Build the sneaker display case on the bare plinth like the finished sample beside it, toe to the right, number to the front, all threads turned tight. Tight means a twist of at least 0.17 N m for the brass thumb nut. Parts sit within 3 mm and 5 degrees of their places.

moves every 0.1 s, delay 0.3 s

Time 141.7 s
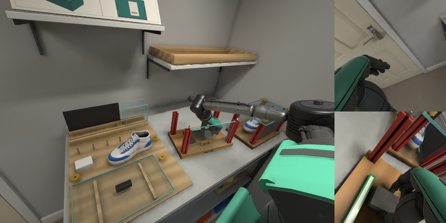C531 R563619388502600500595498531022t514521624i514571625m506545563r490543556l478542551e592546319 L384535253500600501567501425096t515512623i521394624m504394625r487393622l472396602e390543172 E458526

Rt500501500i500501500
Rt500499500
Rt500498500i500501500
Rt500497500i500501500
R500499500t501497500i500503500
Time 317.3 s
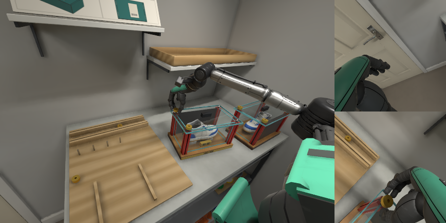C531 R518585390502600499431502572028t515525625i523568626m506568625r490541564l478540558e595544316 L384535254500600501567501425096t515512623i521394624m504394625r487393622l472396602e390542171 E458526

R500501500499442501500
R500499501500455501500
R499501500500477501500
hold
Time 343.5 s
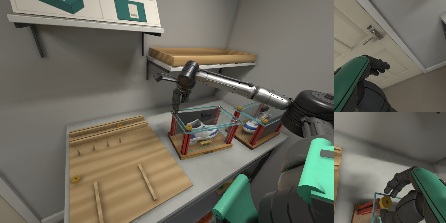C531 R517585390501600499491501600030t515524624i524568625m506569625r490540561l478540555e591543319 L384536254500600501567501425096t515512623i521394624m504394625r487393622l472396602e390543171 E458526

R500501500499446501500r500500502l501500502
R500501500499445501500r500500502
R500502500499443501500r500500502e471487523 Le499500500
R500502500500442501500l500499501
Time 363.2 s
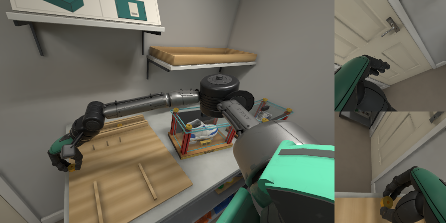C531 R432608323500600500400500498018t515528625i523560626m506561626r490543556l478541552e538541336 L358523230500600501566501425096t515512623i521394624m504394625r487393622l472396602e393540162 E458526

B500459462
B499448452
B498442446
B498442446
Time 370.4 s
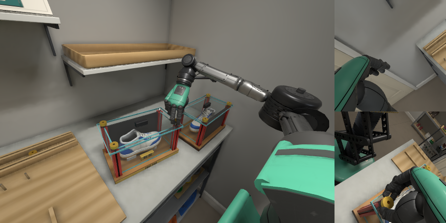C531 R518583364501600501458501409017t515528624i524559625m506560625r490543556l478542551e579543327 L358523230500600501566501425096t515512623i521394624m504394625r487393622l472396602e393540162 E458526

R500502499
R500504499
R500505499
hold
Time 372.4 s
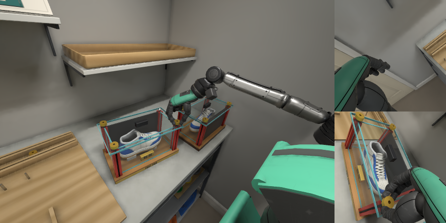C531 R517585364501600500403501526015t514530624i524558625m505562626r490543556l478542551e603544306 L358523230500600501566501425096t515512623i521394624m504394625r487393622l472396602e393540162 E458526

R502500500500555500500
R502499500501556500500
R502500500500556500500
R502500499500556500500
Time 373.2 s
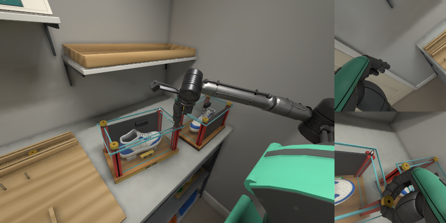C531 R517585365499600500519500598015t516531624i524560626m506562626r490543556l478542551e596543315 L358523230500600501566501425096t515512623i521394624m504394625r487393622l472396602e393540162 E458526

R502500498499517499500e486496510
R501500498499516500500e488490508
R501500498499516500500e489482507
R501500498500519500500e487476506 Le500498498
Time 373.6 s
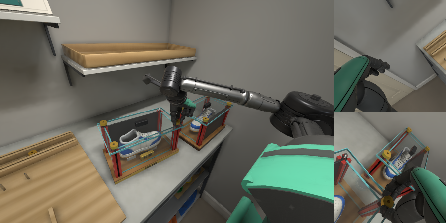C531 R517585365499600502561499579015t517530624i525559625m506561626r490543556l478542551e585544323 L358523230500600501566501425096t515512623i521394624m504394625r487393622l472396602e393540162 E458526

R501500497499525500500t499519494
R501499497499530500500e478468507 Le499500500
R501499498499534500500e477467505
R502499498500541500500e473467504
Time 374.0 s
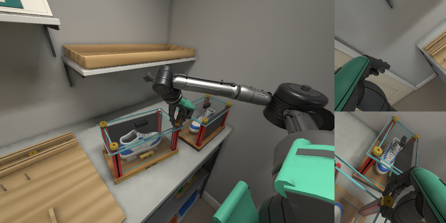C531 R517586365499600502577499563015t517530624i525559625m506561626r490543556l478542551e580539326 L358523230500600501566501425096t515512623i521394624m504394625r487393622l472396602e393540162 E458526

R502499497500547500500t498520493i498491497e471477505
R501498497499536500500
R501499498499517500500
hold
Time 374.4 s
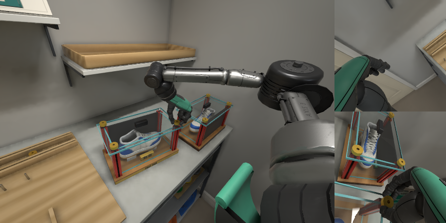C531 R518585365500600502597500522015t517530624i524559625m506560625r490543556l478542551e571527329 L358523230500600501566501425096t515512623i521394624m504394625r487393622l472396602e393540162 E458526

hold
hold
R500499498500498499500t499512497i499496499m500493497
R500498499500495499500t500501500i500499500m500499500
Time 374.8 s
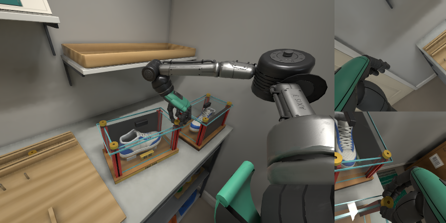C531 R518585365500600502600500491015t516529624i524558625m506560625r490543556l478542551e566523329 L358523230500600501566501425096t515512623i521394624m504394625r487393622l472396602e393540162 E458526

R501498499500489500500t500499500i500501500m500501500e504495497
R501497499500481500500t500499500i500501500m500501500
R500498500500466500500t499499500i500502500m500502500
R500499500500452499500t499498500i500503500m500503500
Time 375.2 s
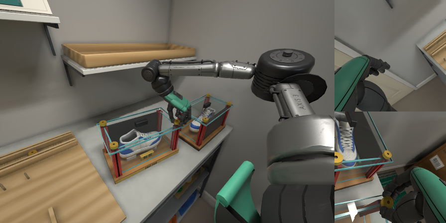C531 R518585365501600502600499493017t517528624i525559625m506560625r490543556l478542551e566523329 L358523230500600501566501425096t515512623i521394624m504394625r487393622l472396602e393540162 E458526

R500500500500444499500t498496499i500508499m500507499r500499502l500499501e538525489
R499499499500443499500i499508500m500506500r500500504l501497503e545536485
R500499500500443500500t499500500i499505500r500499504l500499503
R500500500500443499500t499502500r500497504l501499505
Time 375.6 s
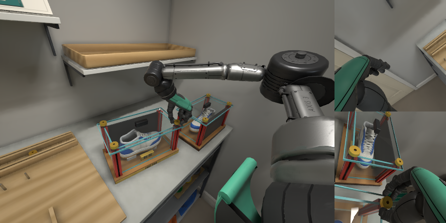C531 R518584365500600501594499535022t517526625i525562626m506562626r490543556l478542551e573524327 L358523230500600501566501425096t515512623i521394624m504394625r487393622l472396602e393540163 E458526

R500499500500443499500r500498504l501499504
R500500499500443499500r500498504l501500503
R500500500500443500500r500500502l500500502e531536464
R500500499500442500500r500500502l500500502
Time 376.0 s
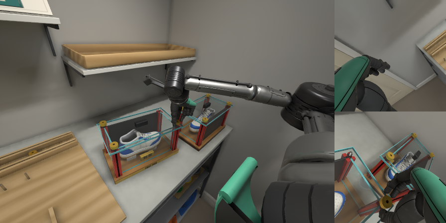C531 R518584365500600501541499591030t516524624i524568625m506568625r490541561l478540555e590540320 L358523230500600501566501425096t515512623i521394624m504394625r487393622l472396602e393540163 E458526

R501500500500442500500r500500502
R500499500500442500500e506513488
R500500500499443500500
R499500500499443501500
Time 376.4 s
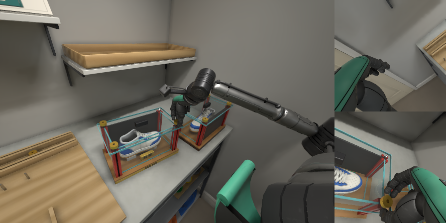C531 R517584365501600500464500593029t515525624i524568625m506568625r490540564l478540558e602553307 L358523230500600501566501425096t515512623i521394624m504394625r487393622l472396602e393540163 E458526

R500501500499442500500
R500500499499442500500
R500499499499442500500
R500499500499443500500
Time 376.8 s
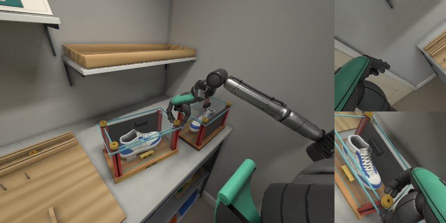C531 R517584364502600501408501540029t515525624i524568625m506568625r490540566l478539559e603555305 L358523230500600501566501425096t515512623i521394624m504394625r487393622l472396602e393540163 E458526

R500499500500442500500
R500500500500442499500
R500500499500442499500e456473527
R500500500500443499500
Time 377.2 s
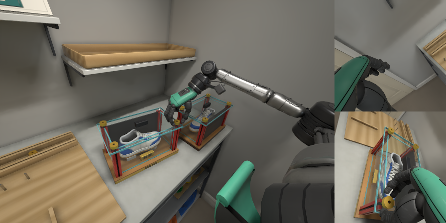C531 R518584364501600500407501463029t515525624i524568625m506568625r490540566l478539559e594544316 L358523230500600501566501425096t515512623i521394624m504394625r487393622l472396602e393540163 E458526

R501499500500443499500
R501500500500442499500e463486514
R501501500500442499500
R501501500500446498500e473481505
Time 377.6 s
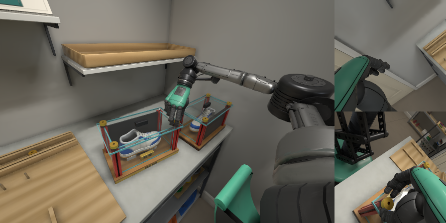C531 R518584364501600501462501408029t515525624i524568625m506568625r490540566l478539559e578534327 L358523230500600501566501425096t515512623i521394624m504394625r487393622l472396602e393540163 E458526

R500501500500464498500
Rt500502500
R501501500
R501501500501500500500
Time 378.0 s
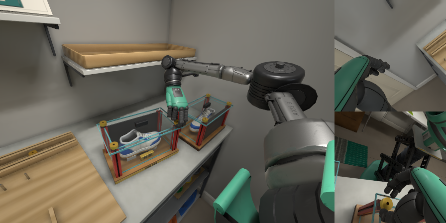C531 R518585364500600500537500407029t515524624i524568625m506568625r490540566l478539559e565529331 L358523230500600501566501425096t515512623i521394624m504394625r487393622l472396602e393540163 E458526

hold
hold
R500499501t499500500i500495500m500495500
R500499502499501501500t499500500
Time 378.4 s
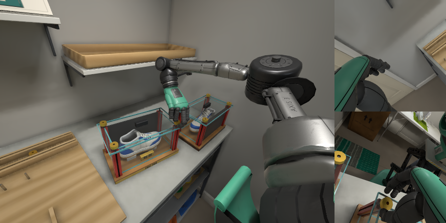C531 R518585364501600501550500413029t515525624i524568625m506568625r490540566l478539559e564527331 L358523230500600501566501425096t515512623i521394624m504394625r487393622l472396602e393540163 E458526

R500499502t499500500i500495500m500495500
R500500502500502500500t501500500i500495500m500494500e496497501
R500500502500506500500t501500500i500495500m500495500
R499500501500513500500i500495500m500499500
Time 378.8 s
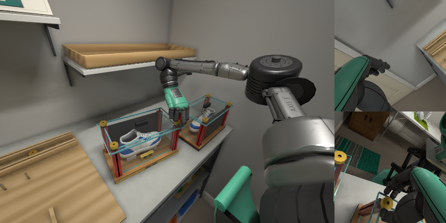C531 R518585365501600501549500413025t515525624i524565625m506565626r490540566l478539559e564527331 L358523230500600501566501425096t515512623i521394624m504394625r487393622l472396602e393540163 E458526

R500500501500529500500i500494500
R499500501500545500500t500504499i499498499m500496498
R499501501500554501500t501510498i499496498m500492497r500501498l501500499
R499500501500556501500t501518495i498493496m500488495r500500497l501500497e538519488
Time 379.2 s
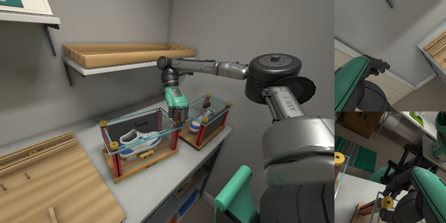C531 R518585365501600500542500409022t515525624i524560626m506563627r490540566l478539559e563527332 L358523230500600501566501425096t515512623i521394624m504394625r487393622l472396602e393540163 E458526

R499500501501557501500t501519494i498489496m500487494
R499500502501557501500m500487494r500500497
R499499502500557501500t501517495r500500497l501500498
R499500502500557501500i497489496l501501498
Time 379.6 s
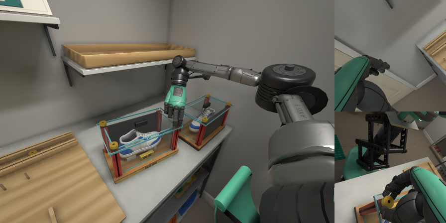C531 R518585365501600500477500403017t516530623i524560625m506563626r490540564l479539558e573532329 L358523230500600501566501425096t515512623i521394624m504394625r487393622l472396602e393540163 E458526

R499500502501557501500r500500497l500501498
R499500503501557501500l500500498
R500500503501557501500m499488495r500501497l500500498e526531469
R500500503501557501500
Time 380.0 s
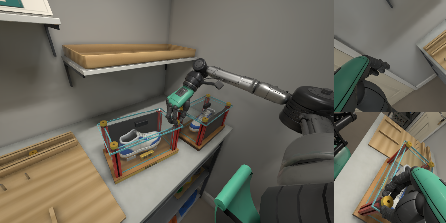C531 R517585365502600499415501447016t516530623i525559625m507562626r490540561l479540555e590541320 L358523230500600501566501425096t515512623i521394624m504394625r487393622l472396602e393540163 E458526

R500500503501557501500r500501498l500501498
R500500503501557501500
R500499503501557500500e503503495
R501499503501557500500t499519494i497491497m499490496r499501499l500501499
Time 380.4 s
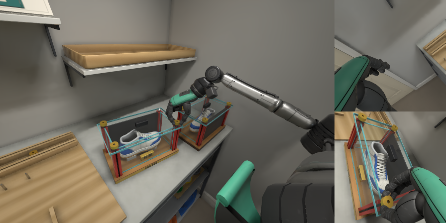C531 R517585365501600499402501522016t517529624i525559625m507561625r490540558l479540553e601552308 L358523230500600501566501425096t515512623i521394624m504394625r487393622l472396602e393540163 E458526

R501500503501557500500
R501500503501557500500
R501499503501557500500r500502499
R501500503501556500500
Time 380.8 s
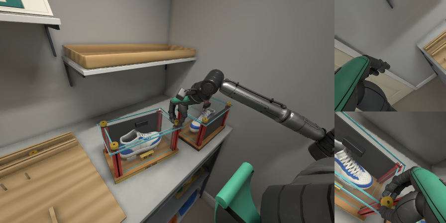C531 R517585366500600499446501584016t517529624i524558625m506560625r490541557l478541552e603554305 L358523230500600501566501425096t515512623i521394624m504394625r487393622l472396602e393540163 E458526

R501500503500556499500
R501500502500557499500e456471532
R502500502500557499500
R502500502500557499500e457472521
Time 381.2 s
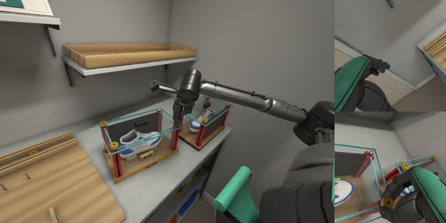C531 R517585366499600500520500598016t516528624i523558625m505560625r490543556l478542551e595544316 L358523230500600501566501425096t515512623i521394624m504394625r487393622l472396602e393540163 E458526

R501500501499557499500e457468516
R501499501499553499500e461467510
R501499501500535500500
R501499501500515500500
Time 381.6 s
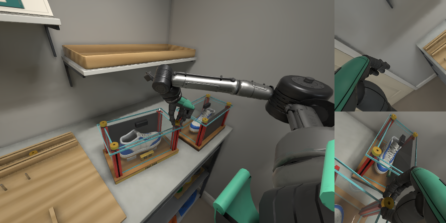C531 R517585366499600501583500556016t514528624i523557625m505560626r490543556l478542551e578534327 L358523230500600501566501425096t515512623i521394624m504394625r487393622l472396602e393540163 E458526

hold
Ri499494498
hold
Rt502510498i500497499m500494498
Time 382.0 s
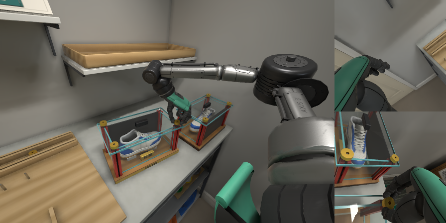C531 R518585366500600501600500508016t512529624i523557625m505561626r490543556l478542551e569526330 L358523230500600501566501425096t515512623i521394624m504394625r487393622l472396602e393540163 E458526

R500499500500497500500t500499500i500499500m500499500
R500499500500492500500i500501500m500501500
R500498500500485500500t500499500i499502500m500502500e506498497
R500498500499474500500t500499500i499503500m500502500
R500498500499460499500t500498500i500503500m500503500
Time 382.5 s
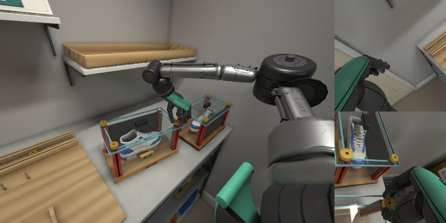C531 R518585366500600501600500509017t512528624i524557625m505562626r490543556l478542551e568526330 L358523230500600501566501425096t515512623i521394624m504394625r487393622l472396602e393540163 E458526

R500500499500449499500t501496500i500508500m500506499r500498504l500499503
R499500499500445500500t502497500i501507500m501504499
R500500499500445500500i501506500r500498507l501498506
R500499500500445500500t502501500l500499503
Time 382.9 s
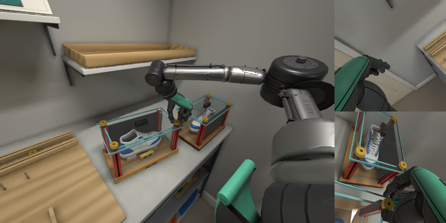C531 R518584366500600500591500542022t512525624i523560625m505564627r490543556l478542551e574527327 L358523230500600501566501425096t515512623i521394624m504394625r487393622l472396602e393540163 E458526

R500500500501444500500t501503500r500500503l500500503
R500500499501444500500i500501500r500500502l500500502e535540466
R500500499500445500500r500500502
R501500499500445499500r500500502
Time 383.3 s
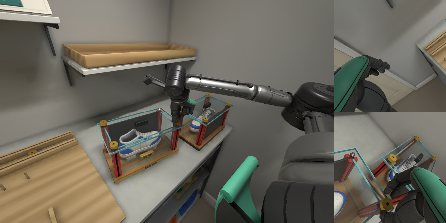C531 R517584366500600500537500593031t514523624i524567625m506568626r490541562l478540556e591540319 L358523230500600501566501425096t515512623i521394624m504394625r487393622l472396602e393540163 E458526

R501500500500444500500r500500502l501500501e514520478
R501500500500444501500
R500500500499445501500
R500501500499445500500l500499501e494494510
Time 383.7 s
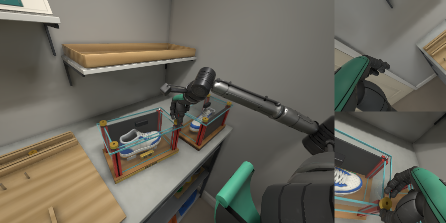C531 R517584366501600500462500593029t515525624i524568625m506568626r490541565l478540558e602552307 L358523230500600501566501425096t515512623i521394624m504394625r487393622l472396602e393540163 E458526

R499500500499444500500
R500500500499444500500
R500499499500444500500
R501499499500444500500
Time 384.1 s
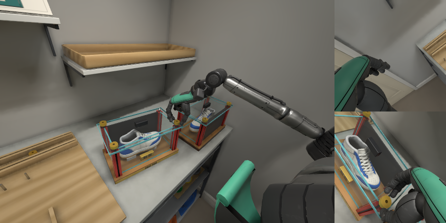C531 R517584366501600500409501541028t515525624i524568625m506568626r490541566l479540559e602554306 L358523230500600501566501425096t515512623i521394624m504394625r487393622l472396602e393540163 E458526

R500499499500444500500
R500500500500444500500
R500500500500444500500
R500500500500445499500e456476523
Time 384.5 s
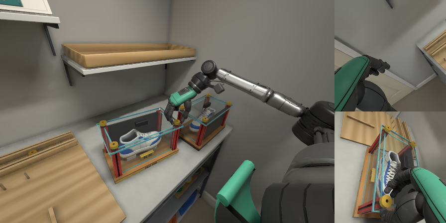C531 R517584365501600500406501466028t515525624i524568625m506568626r490541566l478539560e594544316 L358523230500600501566501425096t515512623i521394624m504394625r487393622l472396602e393540163 E458526

R500500500500445499500
R501500500500444499500
R501502499500444499500e466491512
R501502500501444499500e472483506
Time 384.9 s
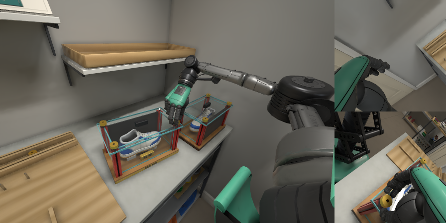C531 R518584365500600500456500410028t515525624i524568625m506568626r490541566l478539560e579534327 L358523230500600501566501425096t515512623i521394624m504394625r487393622l472396602e393540163 E458526

R501501500501456499500e480481502
R501499500500476499500
R501500500
hold
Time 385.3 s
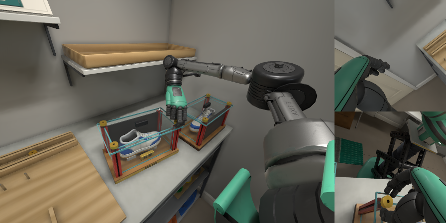C531 R518585365500600500530500405028t515525624i524568625m506568626r490541566l478539560e565529331 L358523230500600501566501425096t515512623i521394624m504394625r487393622l472396602e393540163 E458526

hold
hold
hold
hold
